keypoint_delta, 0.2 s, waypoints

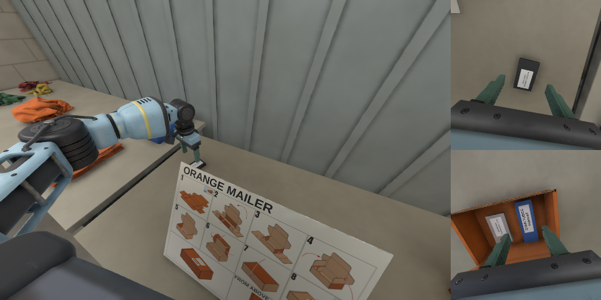R 630 408 -40, 0 100 0, -97 0 25, 61. L -152 442 494, 0 100 1, -74 0 68, 78. Base. Camera 534, 0 64 77, 100 0 0

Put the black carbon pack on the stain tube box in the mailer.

R500500500500501501500501501 L508539513504501496496499500 B500500500
